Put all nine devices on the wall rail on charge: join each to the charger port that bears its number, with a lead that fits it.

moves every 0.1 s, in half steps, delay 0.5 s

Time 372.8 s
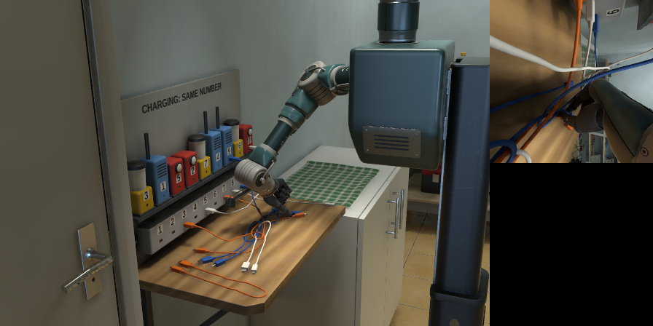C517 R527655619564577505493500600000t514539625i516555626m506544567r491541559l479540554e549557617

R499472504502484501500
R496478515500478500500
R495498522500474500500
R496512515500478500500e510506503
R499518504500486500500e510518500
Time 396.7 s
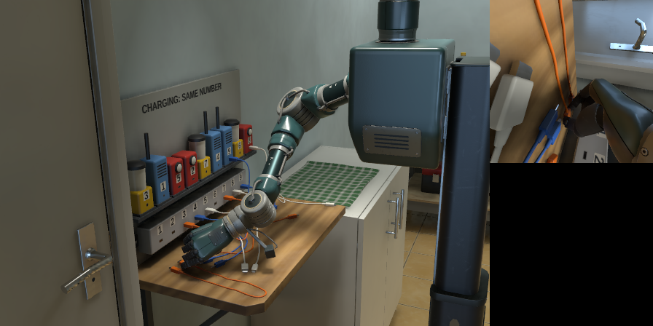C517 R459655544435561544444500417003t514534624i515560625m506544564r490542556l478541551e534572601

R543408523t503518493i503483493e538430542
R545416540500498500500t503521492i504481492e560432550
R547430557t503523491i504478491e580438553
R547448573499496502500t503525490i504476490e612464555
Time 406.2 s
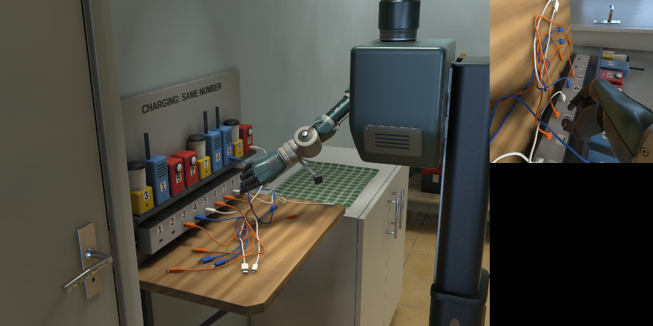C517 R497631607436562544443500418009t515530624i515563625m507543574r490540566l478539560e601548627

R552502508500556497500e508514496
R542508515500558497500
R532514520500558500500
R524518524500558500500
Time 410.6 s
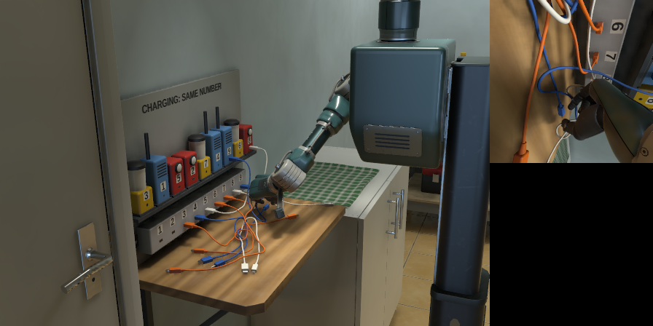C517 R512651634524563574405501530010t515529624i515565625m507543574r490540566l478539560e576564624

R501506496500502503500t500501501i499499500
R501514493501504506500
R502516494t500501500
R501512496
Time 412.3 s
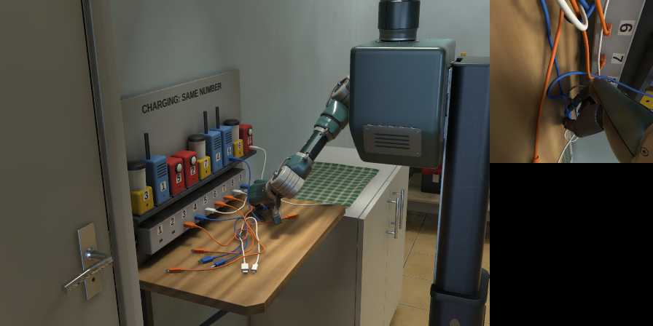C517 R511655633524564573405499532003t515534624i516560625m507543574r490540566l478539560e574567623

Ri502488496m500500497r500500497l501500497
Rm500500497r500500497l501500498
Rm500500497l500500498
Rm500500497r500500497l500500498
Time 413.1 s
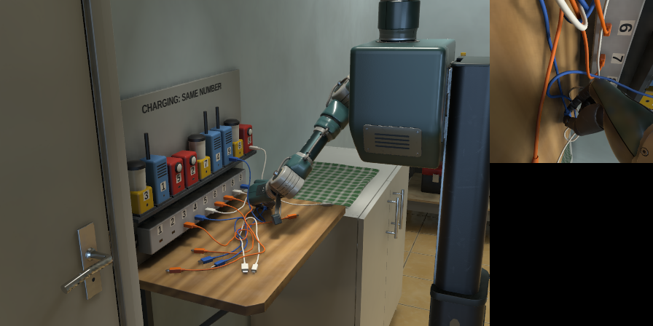C517 R511655633524564573405499532000t514536624i516557626m507544570r490540561l479539556e574567623

R527486485500480500500e531480509
R531492484502480501500
R536496480502482501500m500501498r499501499l500501499
R544496476500482500500
R544492473500480500500
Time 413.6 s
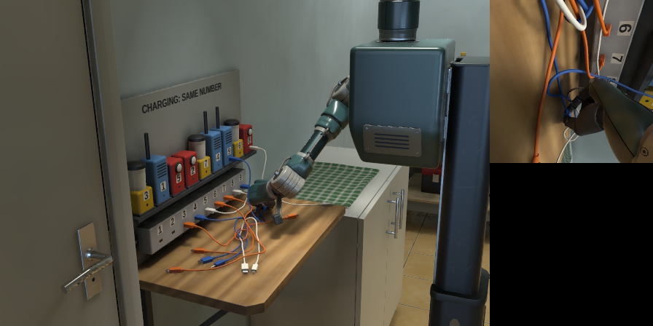C517 R512655633522564574405499530000t514536624i516557626m507544566r490541558l479540553e576566623

R542486469500480500500t502514496i502486495r500502499
R534476460500482500500t502512496i502488495
R523466452500482500500t502514496i502486495
R508460445500480500500t502512496i502488496
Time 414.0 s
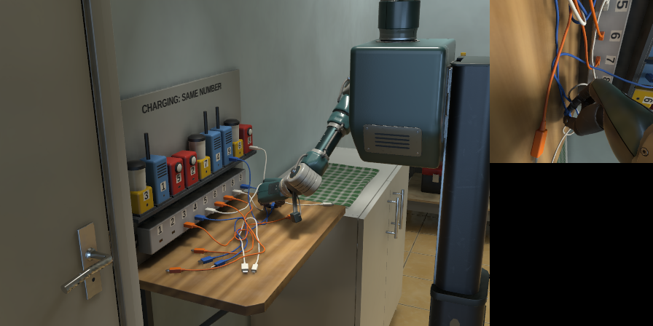C517 R518653630511563576401498516000t514536624i516557626m507544564r490541557l478541552e583563625

R498460445501482498500t502515495i503485495
R496474463503488500500t502512496i502487496
hold
R500500497500500500500
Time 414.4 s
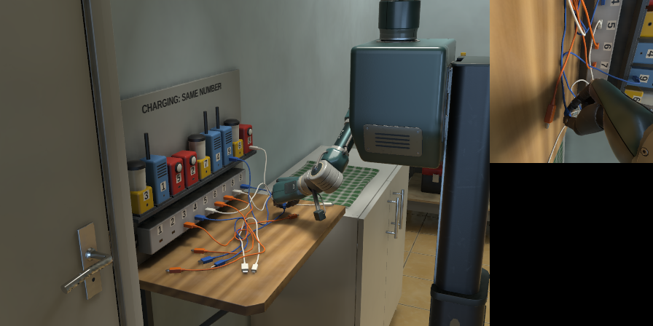C517 R526650624500564577400498501000t514536624i516557626m507545563r490543556l478542551e593560626

R501500498
R501496496
R501484496
R500472497500498500500
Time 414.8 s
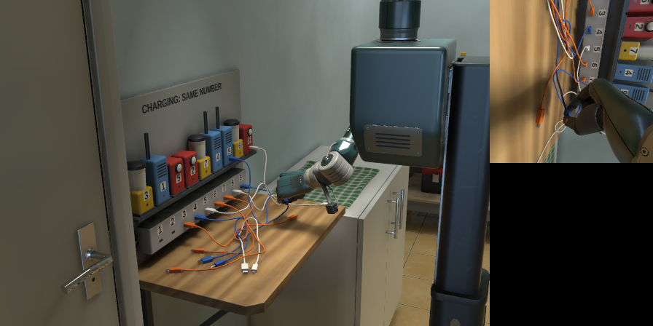C517 R526643613491563577401499489000t514537624i517557626m507545563r490543556l478542551e597557626

R494460495500488500500
R484452495499478502500
R472448491497464500500
R461446488498452499500t502514495i502486494
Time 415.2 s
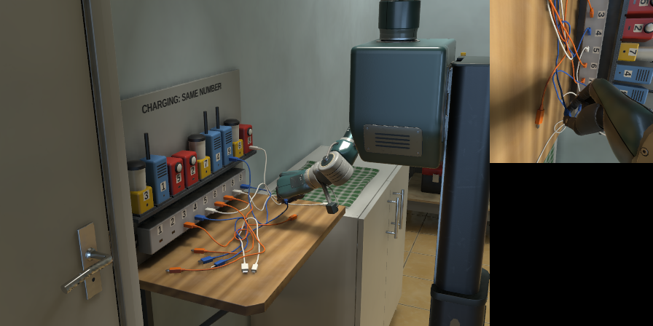C517 R526642613491563577401499489000t514536624i516557626m507545563r490543556l478542551e598557626

R456448488498448499500t502516494i503484493
R452454490497446500500t503519493i504482492
R448458492497446500500t503522492i504480492
R447460494498448499500t504524491i503477490
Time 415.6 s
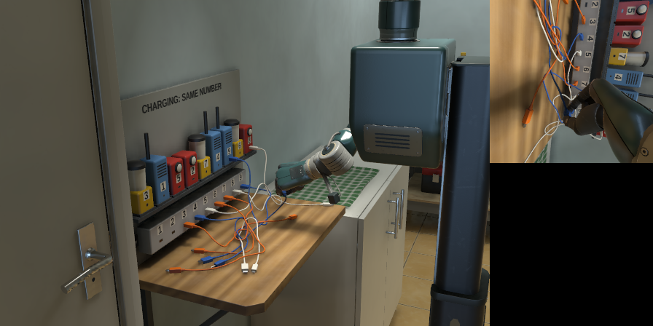C517 R523634613482564575403499477000t514536624i516557626m507545563r490543556l478542551e606550625

R455468495498458499500t505525490i498475488
R464476497497470500500t509522490i496476487
R470482496497474500500t513522490i501475487
R471482498500474500500t514516494i502482492
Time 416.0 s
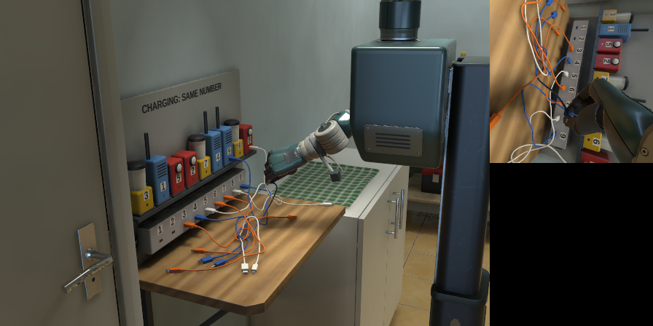C517 R513625610459565564416499446000t514537624i517557625m507545563r490543556l478542551e614545624

R470482499500478500500t513512497i501489496
R472486503500482500500
R473490505500482500500t506513496e464474507
R475490503500480500500i500488496e468484505
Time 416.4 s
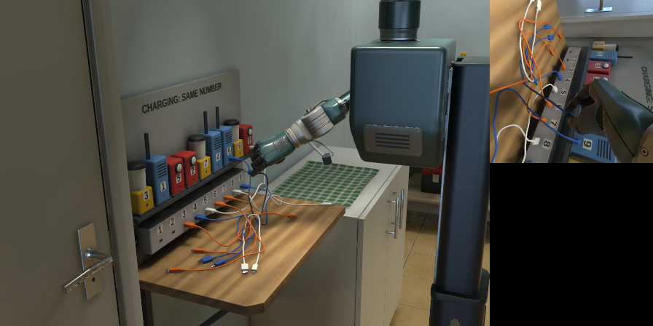C517 R503619609442567547436499423000t508539623i518556626m507545563r490543556l478542551e613543624

R476494501500482497500e463488504
R472496503500488497500e471496505
R473498505500494500500t501512496
R486498502
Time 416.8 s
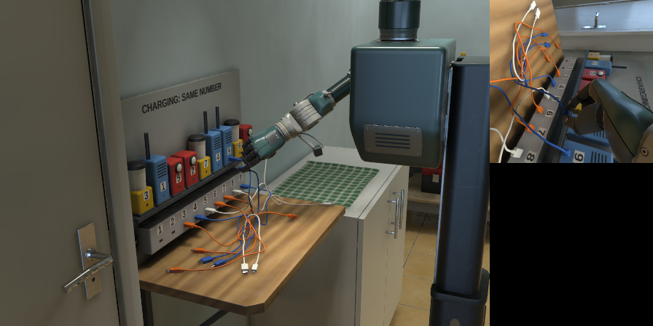C517 R496615609435567536450498413000t517536625i518557626m507545563r490543556l478542551e604536626

hold
hold
Rt500512496
hold
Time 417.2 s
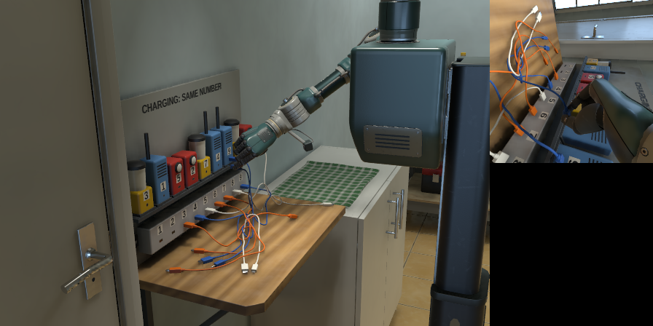C517 R489614610432568527462498408000t518537625i516558626m507545563r490543556l478542551e595533628

hold
R497496500500490497500
R495496503498482496500e482496501
R491494505498480496500e486504502
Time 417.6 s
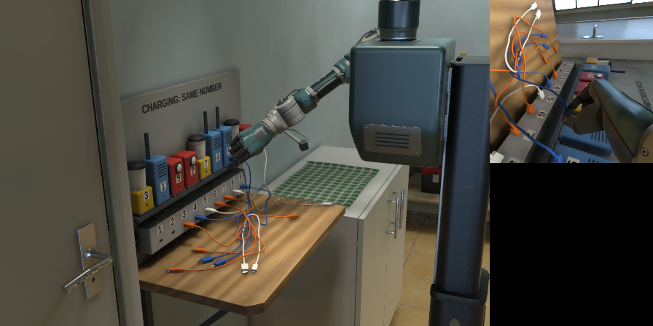C517 R488614611431568527462498407000t518536625i516558626m507545563r490543556l478542551e595534628

R492496504498482496500t500512496i502487495e486508502
R496496502500488497500
hold
hold
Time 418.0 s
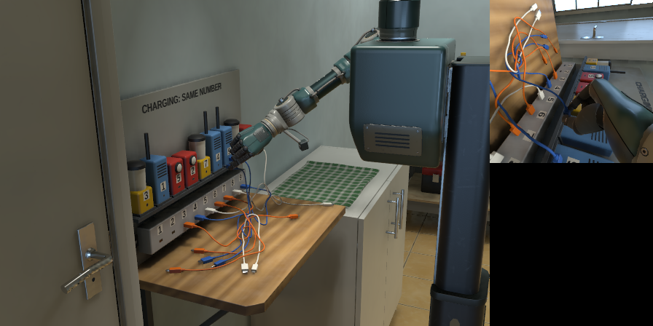C517 R488614611431568525465498406000t517537625i516558626m507545563r490543556l478542551e594533628

hold
hold
hold
hold
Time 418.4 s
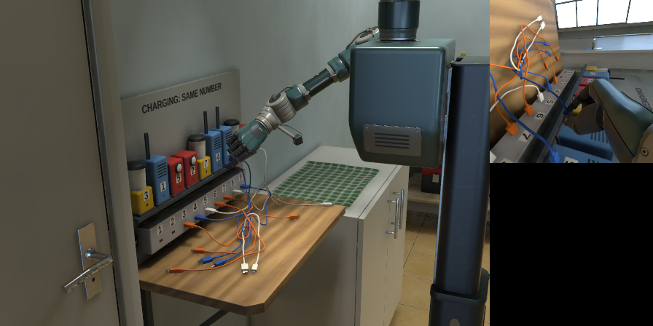C517 R486614612431570515477497403000t516536625i516557626m507545563r490543556l478542551e591534628

hold
hold
hold
hold
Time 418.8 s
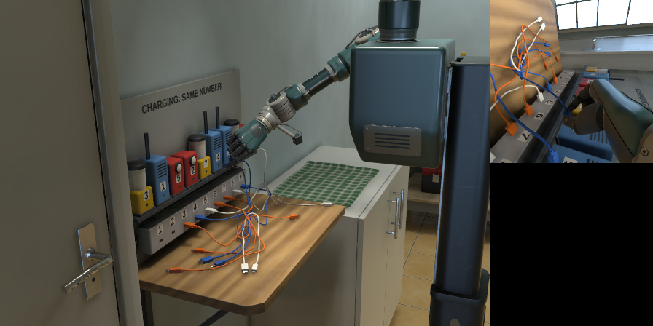C517 R486613612430570515477498403000t516536625i516557626m507545563r490543556l478542551e591533628

R501500496498514496500t500512496
R502500494496524492500e506498499
R502498494498516493500
R501498496500506497500
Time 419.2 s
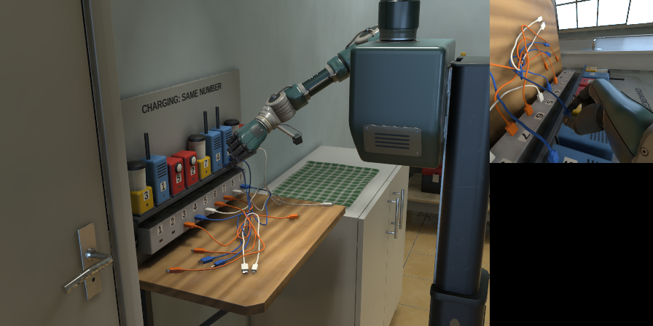C517 R486613612430570515477498403000t516536625i516557626m507545563r490543556l478542551e591533628

hold
hold
R501500496500510500500e510506500
R501500493498518499500e510504500
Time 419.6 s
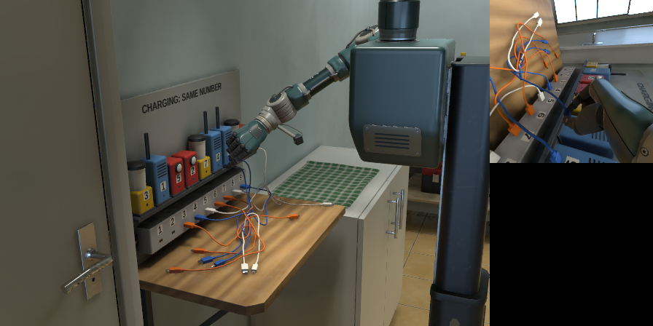C517 R486614612434573520468497405000t514536625i516557626m507545563r490543556l478542551e591533628

R499498494
R497496498501504498500
R496498499e497508500
R496498499500500500500
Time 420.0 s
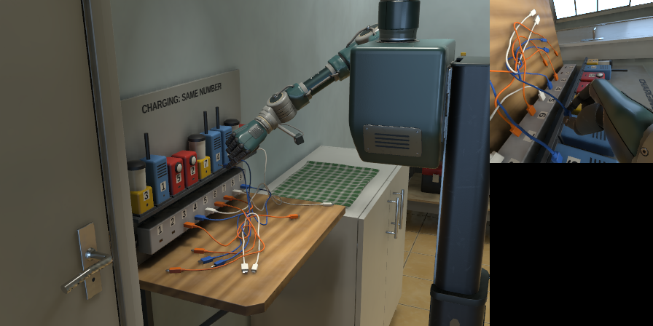C517 R486614612436573521466497406000t514536625i516557626m507545563r490543556l478542551e591532628

R498500499
R497496500
R496498499e504510501
R496498499
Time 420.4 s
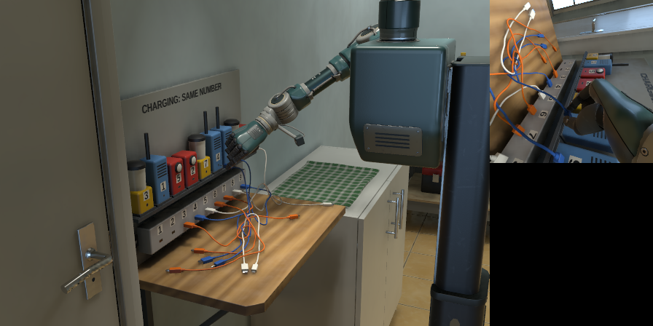C517 R486614612438574526458497409000t514536625i516557626m507545563r490543556l478542551e591532628

hold
Rt502514495i502487495
Rt503517494i503484494
Rt503519493i503482493
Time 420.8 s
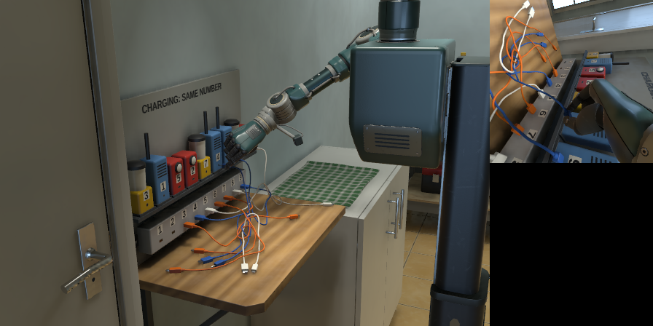C517 R485614612438574526458497409000t514536625i516557626m507545563r490543556l478542551e591533628

Rt504525490i505476489
R497498498t505535482i507467481
R496498499t506538480i508464479
R494498501
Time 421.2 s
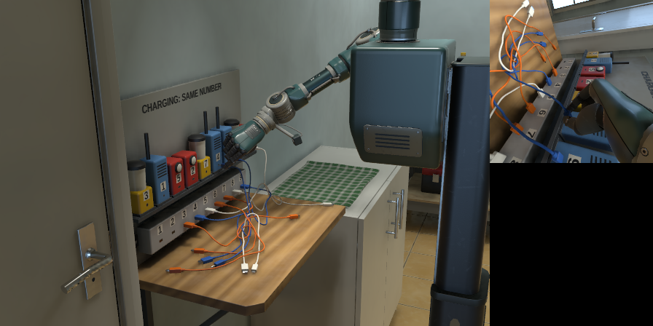C517 R484614613438574526458497409000t514536624i516557626m507545563r490543556l478542551e591534628

R492496504
R491496505
R489498507
R489498507
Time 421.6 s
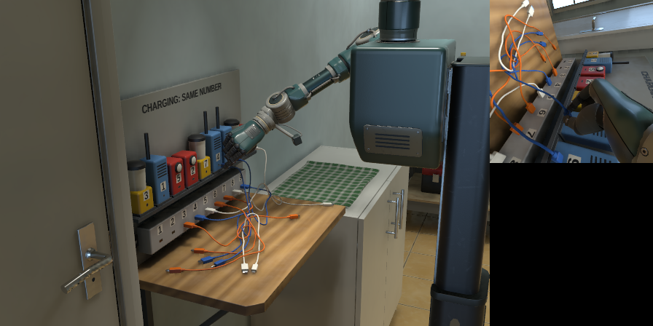C517 R484614613438574526458497409000t515537624i516556625m507545563r490543556l478542551e591534628

R488496509
R487496510
R486498512
R483498512
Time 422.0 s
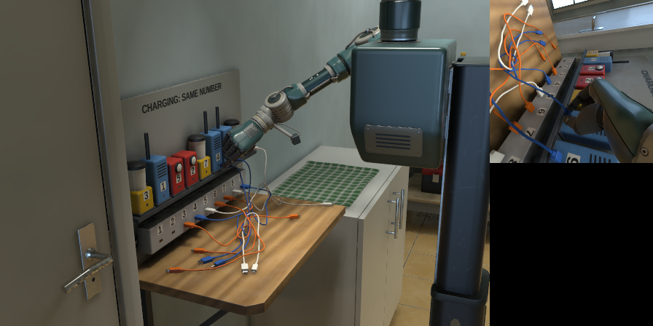C517 R483614613438574526458497409000t515538624i516557625m507545563r490543556l478542551e590534628

R482498514
R480498512
R482498514
hold
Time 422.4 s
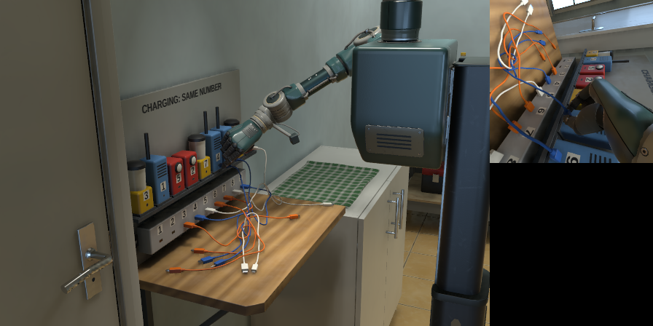C517 R482614614439575525458497409000t515538624i516557625m507545563r490543556l478542551e589535628

hold
R493500505
R503500500t502528487i505471485
R501500498t501510497i502489497
